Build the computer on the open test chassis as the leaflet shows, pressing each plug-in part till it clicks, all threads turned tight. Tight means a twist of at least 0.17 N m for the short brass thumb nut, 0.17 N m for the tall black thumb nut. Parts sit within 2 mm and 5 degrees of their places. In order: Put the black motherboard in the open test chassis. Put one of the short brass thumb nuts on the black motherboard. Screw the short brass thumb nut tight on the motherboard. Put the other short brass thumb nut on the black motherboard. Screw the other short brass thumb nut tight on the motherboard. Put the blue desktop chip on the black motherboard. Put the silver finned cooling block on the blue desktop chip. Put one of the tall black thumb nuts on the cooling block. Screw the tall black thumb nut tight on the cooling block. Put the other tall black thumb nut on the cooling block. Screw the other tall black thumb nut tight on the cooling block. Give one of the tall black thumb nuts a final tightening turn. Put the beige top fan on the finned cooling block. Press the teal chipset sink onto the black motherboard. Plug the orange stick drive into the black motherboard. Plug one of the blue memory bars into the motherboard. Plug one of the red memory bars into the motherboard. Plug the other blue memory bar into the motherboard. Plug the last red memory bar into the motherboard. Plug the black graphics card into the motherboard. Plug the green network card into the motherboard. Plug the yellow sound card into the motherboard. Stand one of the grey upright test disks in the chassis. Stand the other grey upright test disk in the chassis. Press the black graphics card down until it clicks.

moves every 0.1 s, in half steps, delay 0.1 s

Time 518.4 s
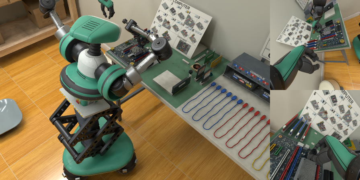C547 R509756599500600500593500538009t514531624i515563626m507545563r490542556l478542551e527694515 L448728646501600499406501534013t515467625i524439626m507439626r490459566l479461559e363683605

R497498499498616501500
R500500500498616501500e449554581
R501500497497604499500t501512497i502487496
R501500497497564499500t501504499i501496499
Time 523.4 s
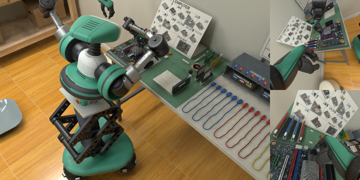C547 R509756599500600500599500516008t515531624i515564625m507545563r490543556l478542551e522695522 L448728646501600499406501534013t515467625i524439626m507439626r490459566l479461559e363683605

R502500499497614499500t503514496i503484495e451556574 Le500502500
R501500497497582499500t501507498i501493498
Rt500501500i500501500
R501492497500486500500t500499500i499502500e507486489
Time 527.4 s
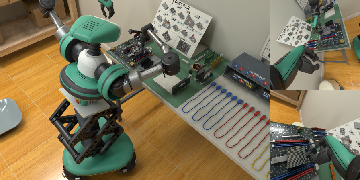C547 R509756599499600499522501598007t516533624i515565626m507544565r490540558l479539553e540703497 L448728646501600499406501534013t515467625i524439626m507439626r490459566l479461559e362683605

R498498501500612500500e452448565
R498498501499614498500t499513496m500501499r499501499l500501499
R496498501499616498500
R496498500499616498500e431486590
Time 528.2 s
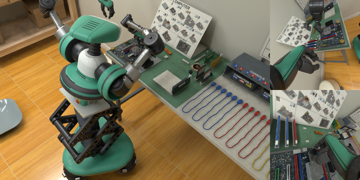C547 R509756600500600500599500484008t514531624i515564626m507545563r490543556l478542551e518699528 L448728646501600499406501534013t515467625i524439626m507439626r490459566l479461559e363683605

R503500497498554501500t500502500i500498500r500499500e475524531
R499496498499504498500t501500500i500502500
R499488498500464500500t501500500i500503500
R499480498502434499500t501499499e529464459
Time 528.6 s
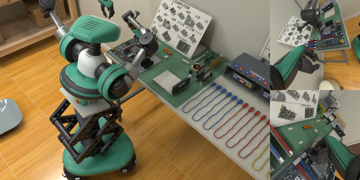C547 R509755600501600499590499457011t515529625i515565626m507545563r490542556l478542551e516701531 L448728646501600499406501534013t515467625i524439626m507439626r490459566l479461559e362683605

R497480499502406499500t500498500i500503500e539448438
R495486498500390500500t500494500i500506500m500499503r500499502l500499501e553462425
R497490497500384500500t500495500m499499506r500499504l501498505e568494419
R501496497502382499500i500503500l500499503e575514410
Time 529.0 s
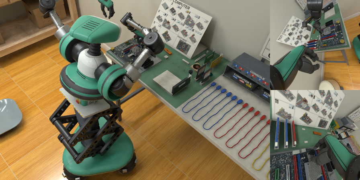C547 R508752599500600499595500532018t515524624i515571626m507544566r490541558l478541553e526695517 L448728646501600499406501534013t515467625i524439626m507439626r490459566l479461559e362683605

R504500499502382499500m499500506r500499506l501499505
R503498497501382502500m500500505l501499504
R503500497501384502500m500499504r500499505l501499504e553548425
R506498498503388501500m500500502r500500502
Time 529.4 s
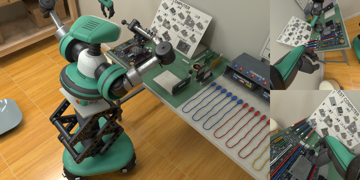C547 R509752599500600498539501592019t515523624i515572626m506543572r490540564l479539558e539702500 L448728646501600499406501534013t515467625i524439626m507439626r490459566l479461559e362683605

R506500500503392501500m500500502r500500502
R507500502501396502500
R507500502501396502500e509550507
R505500502501396502500
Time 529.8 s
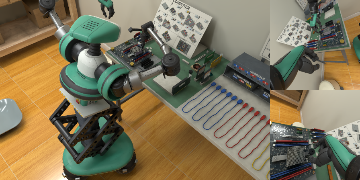C547 R509752599501600499466501594019t515523624i515572626m506543574r490540566l479539559e543713496 L448728646501600499406501534013t515467625i524439626m507439626r490459566l479461559e362683605

R503500503501394502500
R501502504499388503500e472536579
R499506503499386503500
R493512503499390503500i500498499
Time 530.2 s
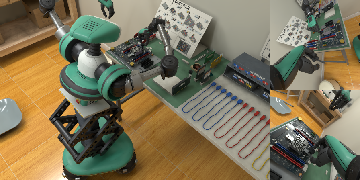C547 R510752599500600500414500552019t515523624i515572626m506543574r490540566l479539559e538720511 L448728646501600499406501534013t515467625i524439626m507439626r490459566l479461559e362683605

R492516501498414501500t500504500i500493499
R494518500500446500500i500494500
R499514498500474500500
Rt500503500i500502500
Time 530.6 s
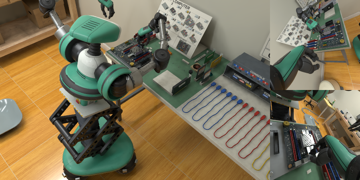C547 R509756600499600500400499500014t515527624i515567626m506543574r490540566l479539559e531722522 L448728646501600499406501534013t515467625i524439626m507439626r490459566l479461559e362683605

R502500499497498499500t500503500
R500500500t500503500
Rt500503500
Rt500503500
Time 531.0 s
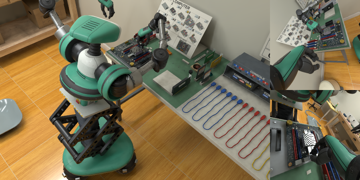C547 R509756599500600499400500499012t515530624i516569625m506544574r490540566l479539559e530722523 L448728646501600499406501534013t515467625i524439626m507439626r490459566l479461559e362683605

R500498500500506500500t500503500
R504498499500542500500t500499500e531496458
R506498498500584500500t500503499i500495499m500500499r500500499
R505498496502608499500t501509498i501489498m500500497r500500497l500500498
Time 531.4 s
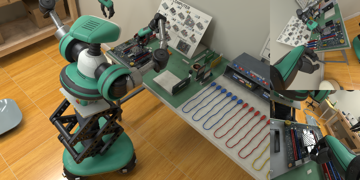C547 R510756600500600499404501527010t515531624i515569625m506544574r490540566l479539559e536722515 L448728646501600499406501534013t515467625i524439626m507439626r490459566l479461559e362683605

R500498496502614499500t501513496i502485496l501500497e550480400
R500498496502612499500t501513496i502484496m500500497r500500497
R499498498503608501500i502483495m500500497r500500497l501501497
R499496498503604501500m500500497r500500497e505440456
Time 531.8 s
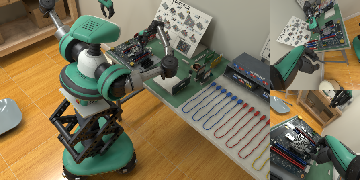C547 R509756599501600499443501582006t515535623i516567625m506544571r490540562l479539556e543716498 L448728646501600499406501534013t515467625i524439626m507439626r490459566l479461559e362683605

R497496499503602501500m500500497r500500497l500500498
R497496499502602499500t501513495i501485495m500500497r500500497l500500498
R498496501502602499500m500500497l500500498e473438519
R496498501501604502500
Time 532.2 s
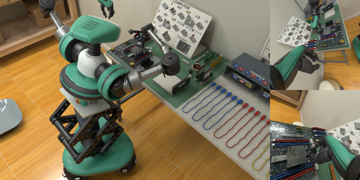C547 R509756599500600499512501599006t516534624i515566625m506544567r490540559l479540553e540703497 L448728646501600499406501534013t515467625i524439626m507439626r490459566l479461559e362683605

R496498501501610502500i502486496m500500497r500501498l500501498
R496498501500614500500e442456579
R497498503500616500500
R497498503500616500500t502515495m500501499r499501499l500501499
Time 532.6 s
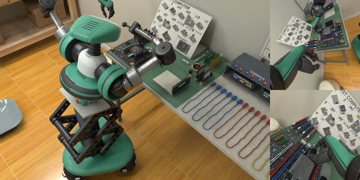C547 R509756599500600500578500562007t515533623i515565625m506544564r491541557l479541551e530695511 L448728646501600499406501534013t515467625i524439626m507439626r490459566l479461559e363683605

R497498503498616501500e429498589
R499498503498614501500e434518585
R503498501498614501500i502488496r500502500e449556579 Le499500498
R504500499498602501500t502510497i501492498r500501500
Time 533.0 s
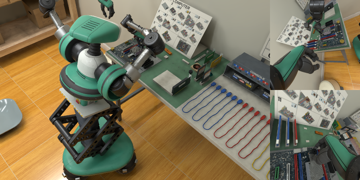C547 R509756599501600501599499486007t514533623i515565625m506545563r490541556l478542551e518699528 L448728646501600499406501534013t515467625i524439626m507439626r490459566l479461559e363683605

R504500499496560501500t501503500i500498500r500499500e468524535
R503496497498512501500t501500500i500501500r500499500
R501488497498468501500t501500500i500502500
R499484498499436503500t501500499i500503500e531474463
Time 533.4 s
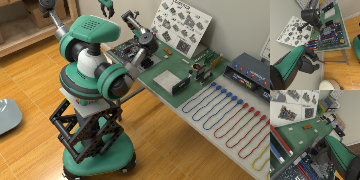C547 R509755599501600499592499460011t514529624i516566625m506545563r490541556l478542551e516701531 L448728646501600499406501534013t515467625i524439626m507439626r490459566l479461559e362683605

R498482501501410502500t500499499i500504500e539450438
R497488497500392500500t500498499e553460425
R496492495500382500500i500501500
R499494496501380502500t501496500m500499504r500499502l500500502
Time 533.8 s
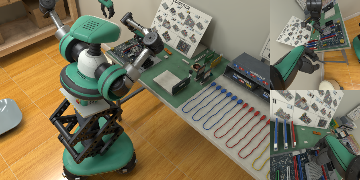C547 R509753599501600499595499530014t514528623i516569625m506545563r490541556l478542551e526695517 L448728646501600499406501534013t515467625i524439626m507439626r490459566l479461559e363683605

R501498497501382502500t501496501i500501501m500500506r500499506l500499503
R503500497502382499500m500500506r500499505l501498506e563536412
R503500497502384499500t500498501m500500506l500499503
R503498497501386502500m500500502r500500502l501498503
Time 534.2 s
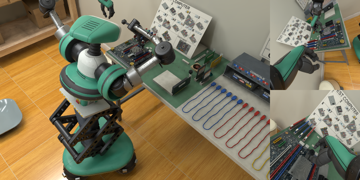C547 R509753599501600499551500586019t515524624i516570626m506544569r490540561l479540555e539701500 L448728646501600499406501534013t515467625i524439626m507439626r490459566l479461559e363683605

R504498499501390502500t500499500m500500502r500500502l501499503e531558463
R504500500501394502500i499500500m500500502r500500502l501499503
R505502502501396502500r500500502e509550507
R505502502500398504500m500500502r500500502l500500501
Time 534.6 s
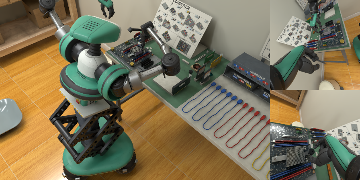C547 R509752598501600499476501597020t515523624i515571626m506544572r490540564l479539558e543712496 L448728646501600499406501534013t515467625i524439626m507439626r490459566l479461559e363683605

R503500503500394504500m500500502r500500502l500500501
R501502502499388503500e475538576
R497504503501386502500
R493510505501390502500
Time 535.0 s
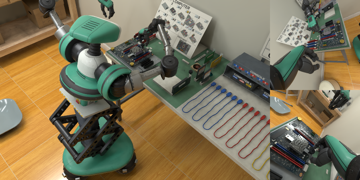C547 R510753599501600499415501553020t515523624i515571626m507544574r490540566l479539559e539720510 L448728646501600499406501534013t515467625i524439626m507439626r490459566l479461559e363683605

R493516503499410503500t500505500i500493499
R494516500498442501500
R497514499498472501500i500494500
R499508498499490498500t500504500i500501500
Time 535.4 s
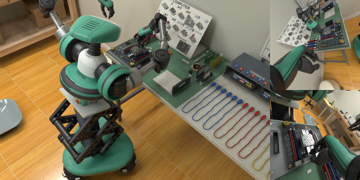C547 R509756600499600500400499500013t515527624i515566625m507544574r490540566l479539559e531722522 L448728646501600499406501534013t515467625i524439626m507439626r490459566l479461559e363683605

Rt500504500
Rt500504500
Rt500504500
R502498499500524500500t500501499i500497499e519494476
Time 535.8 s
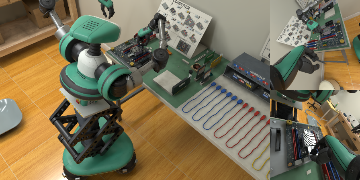C547 R509756600500600500400500499011t515531624i515568625m507544575r490540566l479539559e530722523 L448728646501600499406501534013t515467625i524439626m507439626r490459566l479461559e363683605

R506498498500568500500t501508498i502490498m500500498r500500499l500501499
R507498495500600500500t501514496i502485496m500500497r500500497l501500497
R504496494501614502500t502515495i503483495m500500497e554486400
R503496497503614501500t502512496i503482495m500500497r500500497l501500497
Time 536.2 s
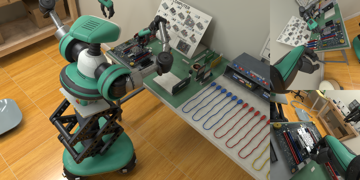C547 R509756599500600499412501547006t515534623i515567625m507544572r490540564l479539558e540721507 L448728646501600499406501534013t515467625i524439626m507439626r490459566l479461559e362683605

R501496497503610501500m500500497r500500497l500500497
R499496498503606501500m500500497e510444447
R499496498502602499500i501482494m500500497r500500497l500500498
R497496499502602499500m500500497r500500497l500501498
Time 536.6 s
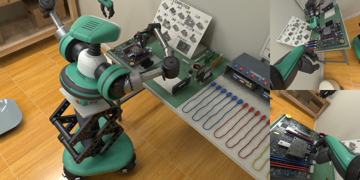C547 R509756599500600499469501595006t515534623i517566625m507544569r490540561l479539554e543711496 L448728646501600499406501534013t515467625i524439626m507439626r490459566l479461559e363683605

R497496499502602499500e478434510
R498496501502604499500t502513496i501484495m500500497r500501498l500501498
R496496501500608500500
R496496501500612500500e450454570
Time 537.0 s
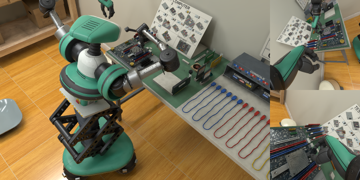C547 R509756599500600499540501592007t515533624i515565625m507544565r491540558l479540552e537699501 L448728646501600499406501534013t515467625i524439626m507439626r490459566l479461559e363683605

R497498503500614500500t502514495m500501498r499501499l500501499
R497498503499616498500e432472586
R496498501500616500500
R499498503498616501500r500502499l500501500
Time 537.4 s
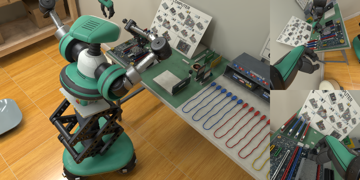C547 R509756599500600500597500524008t515532624i515565625m507545563r490541557l478541551e525694518 L448728646501600499406501534013t515467625i524439626m507439626r490459566l479461559e363683605

R501498502498614501500e447546582
R504500499498612501500t502513496i502488496
R504500499498578501500t502506499i501495499r500499500
R502498499497530499500t501500500i500501500l500499500
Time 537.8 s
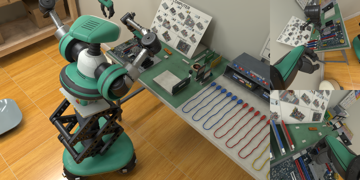C547 R509756600500600500590500457008t514531624i515564624m507545563r490543556l478542551e515702532 L448728646501600499406501534013t515467625i524439626m507439626r490459566l479461559e362683605

R501492497498482501500t501500500i500502500
R501482497500450500500t501499500i500503500
R499480498502420499500i500503500e534454449
R496484500502396499500t500498499i500504500e542446431
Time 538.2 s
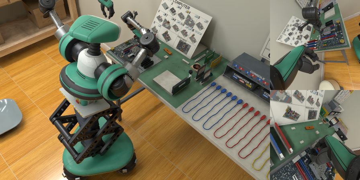C547 R509754600501600500598499482013t515528624i515567625m507545563r490542556l478541551e519698527 L448728646501600499406501534013t515467625i524439626m507439626r490459566l479461559e363683605

R497490497500384500500t500498499i500502500e563478418
R499494496500382500500t500496500m500499502r500499502l501500501e573506415
R500500496500382500500t500496500i500501500m500499506l501499503
R503498497501380502500r500499506e566530409
